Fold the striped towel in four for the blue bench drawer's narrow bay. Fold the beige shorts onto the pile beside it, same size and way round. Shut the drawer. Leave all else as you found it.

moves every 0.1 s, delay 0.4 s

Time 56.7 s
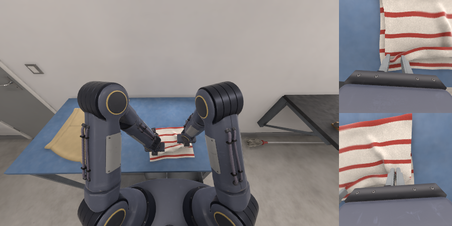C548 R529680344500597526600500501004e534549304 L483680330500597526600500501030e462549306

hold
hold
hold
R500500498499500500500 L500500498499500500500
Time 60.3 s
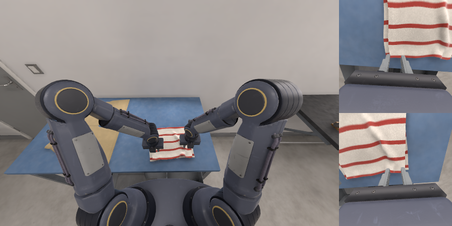C548 R532671331500600506600500501030e556544301 L482671326500600506600500501030e443548305

R503514502498500500500 L500515502
R502513501 L500513501498500499497
R501512500499500500500 L500511501
R501511499499500500500 L500510500499500500500
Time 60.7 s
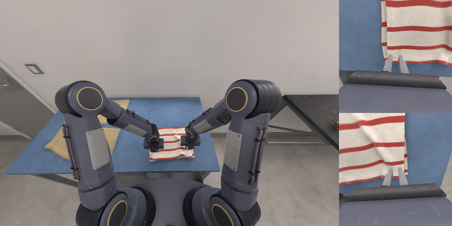C548 R534679333500600503600500501010e554549308 L482678328500600503600500501011e445553311

R500510499499500500500 L500510499
R501509499500500500503 L500509499
R500508499 L500509499
R500507499500500500500 L500507499
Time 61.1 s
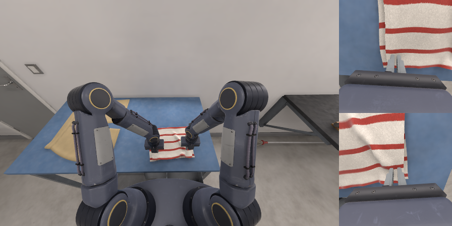C548 R535684333500600501600500501010e553553312 L481684329500600501600500501006e447557315

R500505500500500500493 L500505500
R500503499500500500493
R501503499500500500493
L499502499
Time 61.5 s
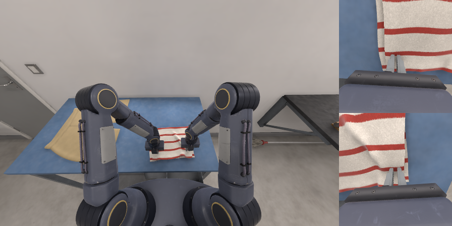C548 R535688333500600500600500501013e551555315 L482688329500600500600500501006e449559317

R501502499500500500505
hold
hold
hold
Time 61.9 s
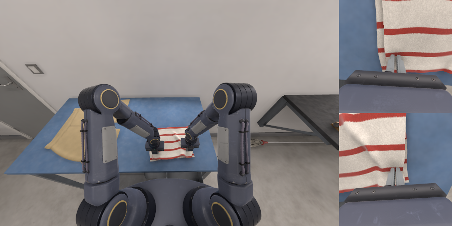C548 R535689334500600500600500501003e551556315 L482689329500600500600500501006e449559318

hold
hold
hold
R502502499 L498502499
R504502499 L496502499
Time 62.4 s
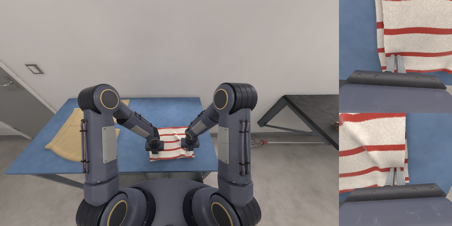C548 R535689334500600500600500501006e552556315 L482689329500600500600500501006e449559318

R505502499 L494502499
R505502499 L494502499
R505502499 L493502498
R506502499 L493502498
R507502499 L493502498
R507502499 L493502498
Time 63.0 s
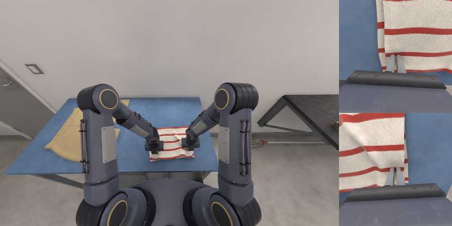C548 R536689334499600500600501501006e553555315 L481689329501600501600499501006e448559318

R507502499 L492502498
R506502498 L492502498
R505502498
hold
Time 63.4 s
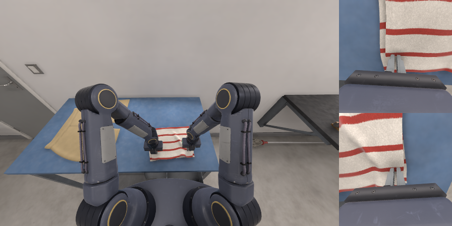C548 R538689334499600500600501501006e554555315 L479689329501600501600499500006e447559317

hold
hold
R502496499 L496498497
R502491500 L496494497
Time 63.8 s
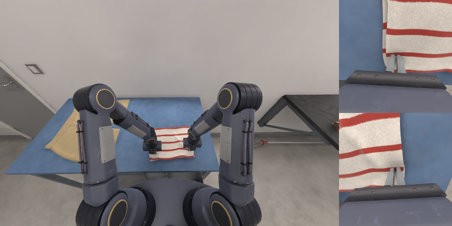C548 R539689334499600501600501501006e555555315 L478689329501600501600499501006e447559317

R500487502 L497492497
R498486503 L499491497
R497487504 L500490497
R497489505500500500505 L500492497
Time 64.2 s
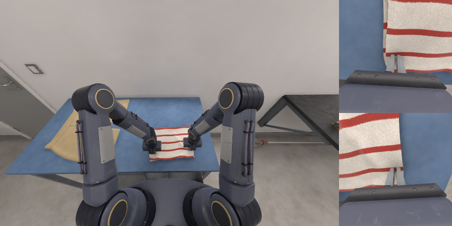C548 R539687334500600500600500501006e556554314 L477687328500600500600500501006e446558316

R494490511500500499500 L499494497
R491491516500500499511 L499496497500500500505
R486492523500500499500 L499498497
R482492529500500499508 L500499497500500499510
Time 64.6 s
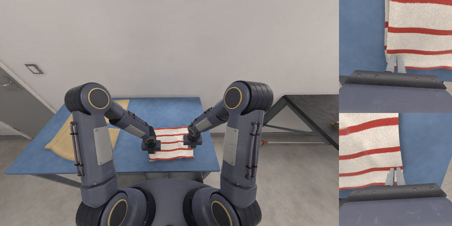C548 R538681337500600500600500501006e558551311 L477684327500600500600500501006e444556314

R477492534
R474492535500500499506 L500500498500500498511
R472493536 L500500497
R472495534501500499506 L500500497500500499505e494502501
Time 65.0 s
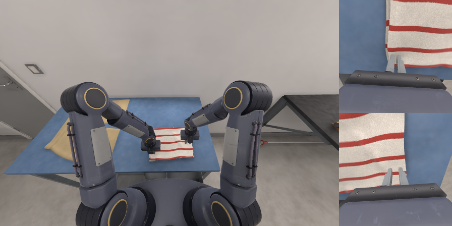C548 R533678346501600500600499501023e556553312 L476683327501600500600499501010e443555313

R474496528 L501500497500500499500
R474497522500500499504 L500500497500500498505
R475499515500500499500 L500499497
R475501510500500499503 L500499497500500499505
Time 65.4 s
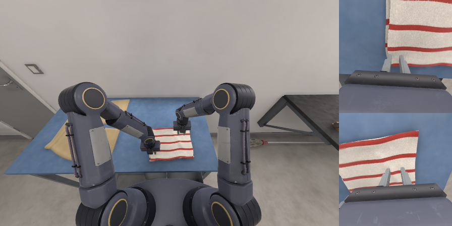C548 R522676361503600500600497501035e550558317 L477683326502600500600498501026e442555312

R474501508501500499500 L501500497500500499500
R472502507501500499504 L501500497500500498505
R471504505 L500500497
R469505504500500499503 L500500497500500499505
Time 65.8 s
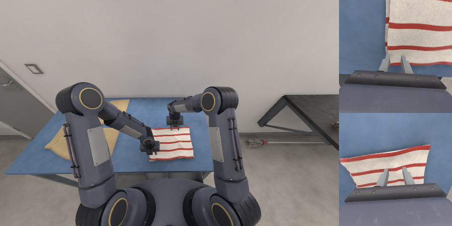C548 R511675368504600499600496501042e542564321 L477683325505600500600495501036e440555312

R468506502500500498500 L501501497500500499500
R466507500500500498504 L501500496500500499505
R464509498501500499500 L500500496500500499500
R464509496501500499503 L500500497500500498505
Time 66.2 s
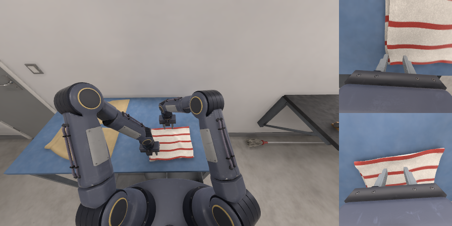C548 R499677371506600500600494501049e533569322 L477683324507600500600493501046e439555312

R463511493 L501501497
R465511492500500499500
R477507494 L501500498
hold
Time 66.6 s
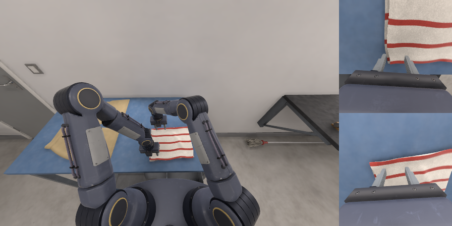C548 R484681370509600500600491501056e521577322 L477683323509600500600491501056e439555312

hold
hold
hold
hold
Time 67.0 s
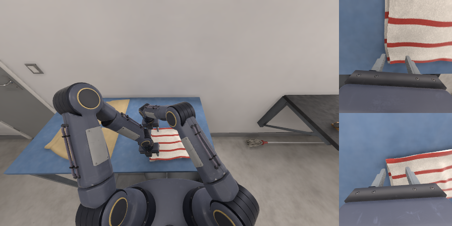C548 R474684369510599500599490501056e514582322 L477684323509600500600491501056e439555312

R501500499
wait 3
R501501499 L500502499
R501504499 L500504499
R501505499 L499505499
R501505500 L499505500501500499500
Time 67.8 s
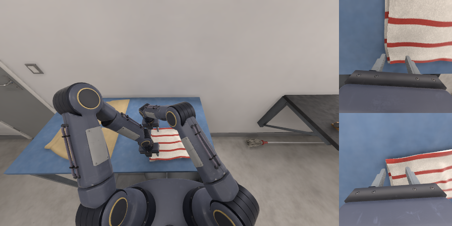C548 R474684369510600500600490501056e514582322 L477684323509600500600491501056e439555312

R500505499 L499506500
R500505499 L499506499
R500505499 L499505499
R501505499 L498505500
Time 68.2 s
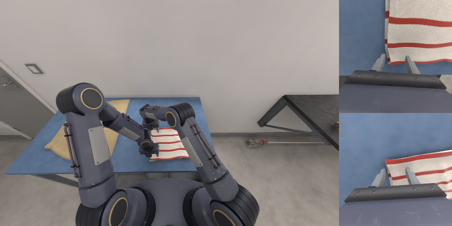C548 R474686369510600500600490501056e514584322 L476686323510600500600490501056e440556313

R501505499 L499505500
R501505499 L499505499
hold
hold
